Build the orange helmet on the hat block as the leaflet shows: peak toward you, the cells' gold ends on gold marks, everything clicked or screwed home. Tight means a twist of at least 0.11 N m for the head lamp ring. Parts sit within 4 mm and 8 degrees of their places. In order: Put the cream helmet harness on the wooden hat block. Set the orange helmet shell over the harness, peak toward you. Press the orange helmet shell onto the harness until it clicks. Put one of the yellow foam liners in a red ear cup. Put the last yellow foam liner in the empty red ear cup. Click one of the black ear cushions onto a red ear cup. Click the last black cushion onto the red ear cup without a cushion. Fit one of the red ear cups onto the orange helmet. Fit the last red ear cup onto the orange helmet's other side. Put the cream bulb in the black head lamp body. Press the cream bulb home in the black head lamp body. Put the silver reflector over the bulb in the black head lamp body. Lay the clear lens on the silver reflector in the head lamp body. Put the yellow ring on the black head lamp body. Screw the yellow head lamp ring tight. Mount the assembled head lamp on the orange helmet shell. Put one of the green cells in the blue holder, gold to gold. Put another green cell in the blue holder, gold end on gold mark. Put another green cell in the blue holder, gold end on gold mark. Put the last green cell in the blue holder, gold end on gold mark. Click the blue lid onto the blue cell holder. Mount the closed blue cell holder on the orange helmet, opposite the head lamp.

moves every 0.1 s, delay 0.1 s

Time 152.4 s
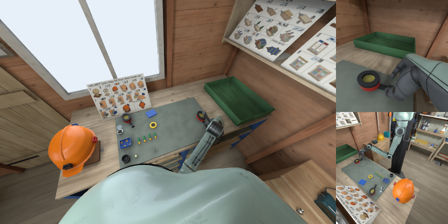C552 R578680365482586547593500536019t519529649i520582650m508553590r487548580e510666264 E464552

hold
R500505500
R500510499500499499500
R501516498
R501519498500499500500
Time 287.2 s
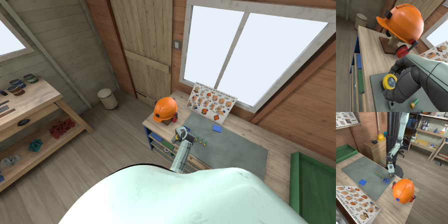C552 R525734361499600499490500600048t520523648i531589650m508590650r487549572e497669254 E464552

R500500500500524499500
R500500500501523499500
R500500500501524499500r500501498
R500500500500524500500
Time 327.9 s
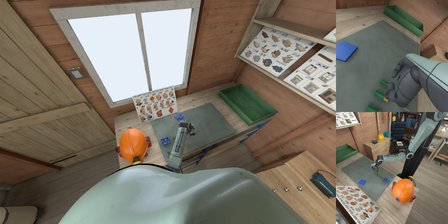C552 R545733371480598504592518535008t523537629i524575631m508552589r487548580e502665273 E464552

hold
hold
R499505500
R499512500
R499518500
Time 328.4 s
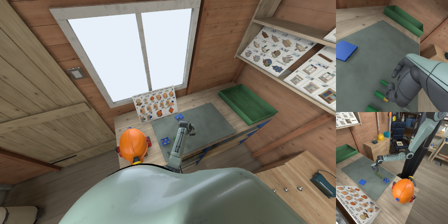C552 R545734371480598504592518535008t523537629i524575631m508552589r487548580e502665273 E464552

R500520500
R500517500500500499500
R500511500
R500507500
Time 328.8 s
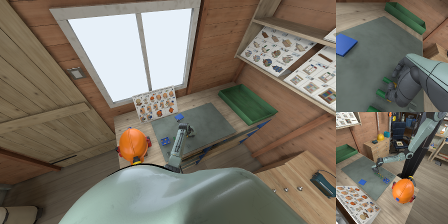C552 R545742371480598503592518535008t523537629i524575631m508552589r487548580e502664274 E464552

R500504500
hold
hold
R500500499t500502500i500498500
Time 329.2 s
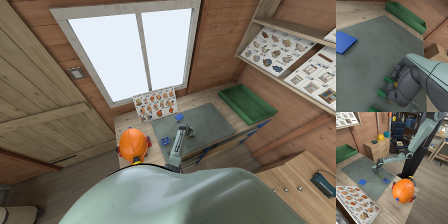C552 R545744371481598503592517535008t523537629i524575631m508552589r487548580e502664275 E464552

Rt500505500i501495500
R500501500i501495500
Rt500504500i501495500
R500500500i500495500
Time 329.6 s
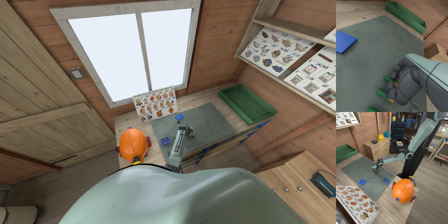C552 R545745371481598503592517535001t523541629i525571631m508552589r487548580e502664275 E464552

Rt500498500i500495500
Rt500499499i500498499
Rt500503498i500497498m500500498r500500498
Rt501505497i501497497m500500496r500500496
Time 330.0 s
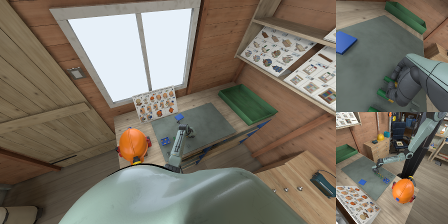C552 R545745371481598503592517535001t522540629i524568631m508552589r487548580e502664275 E464552

hold
Rt501506498i501495498m500500496r500500496
Rt500506498m500500496r500500497
Rr500500497
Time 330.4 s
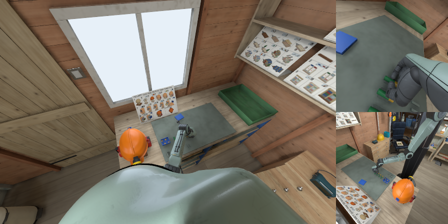C552 R545745371481598503592517535001t523541629i525568631m508552584r487548575e502664275 E464552

R500499500m500500496r500501497
R500496500
R499492500500498500500i501495497m500500496r500501497
R498487499500494500500
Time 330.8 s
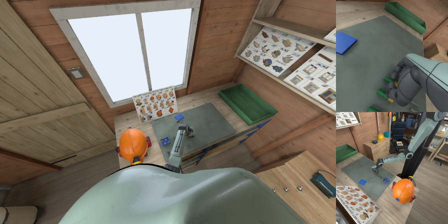C552 R545743371481598503592517535000t522541629i525568632m508552580r487549571e502664274 E464552

R497483499500490500500m500501497r500501497
R493482498501484499500
R489483497501478499500
R486486496501474499500t501505498m500501499r500502499
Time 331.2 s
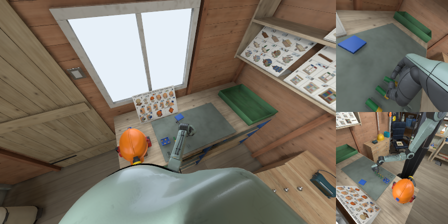C552 R542736370481598500583516553001t522541629i525568631m508553577r487550568e501666270 E464552

R484488496501471499500
R482491495501471500500
R481492494501471500500
R481493494501471500500
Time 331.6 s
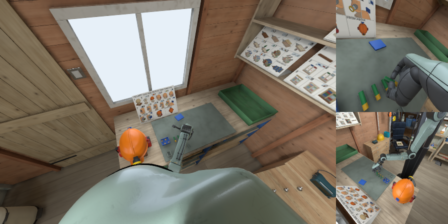C552 R535731368485599494553514584002t522541629i525568631m508554576r487552567e500667264 E464552

R481494494501471500500
R480495494501471501500
R480495494501471501500
R480496494502471501500
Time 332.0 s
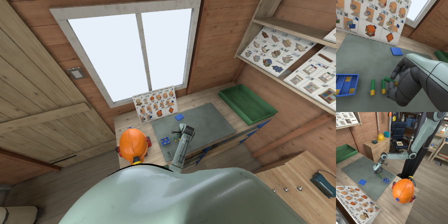C552 R526729365489599490511512599002t522541629i525568631m508554576r487552567e500668262 E464552

R480496494502471501500
R480496494501471501500
R479497494500471502500
R479498493500471502500
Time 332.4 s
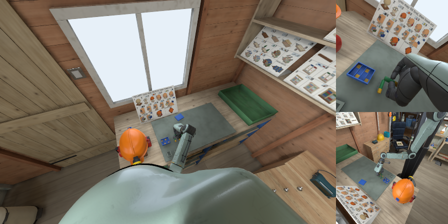C552 R518727362495599489467509594002t522541629i525568631m508554576r487552567e500667263 E464552

R480497493501471502500
R480498493501471502500
R479499493500471502500
R479499493500471502500
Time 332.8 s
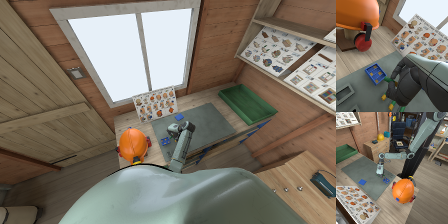C552 R509726360498599489429506570002t522541629i525568631m508554576r487552567e502666268 E464552

R479499493499471502500
R479500494499471502500
R479501493499471502500
R480502493499471502500
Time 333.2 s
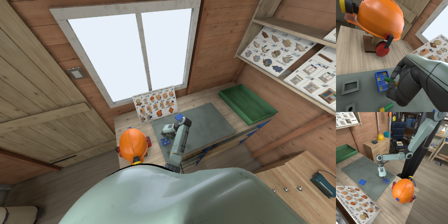C552 R499726357501599490405504532002t522541629i525568631m508554576r487552567e503664275 E464552

R481503493499471502500
R481506493499472502500
R483509495499473502500
R487511496499477501500
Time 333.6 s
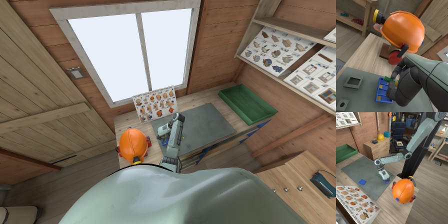C552 R491728354503599490401502488002t522541629i525568631m508554576r487552567e501661284 E464552

R490511497499482501500
R494510498500488501500
R498507499500494501500
R500504499500498500500
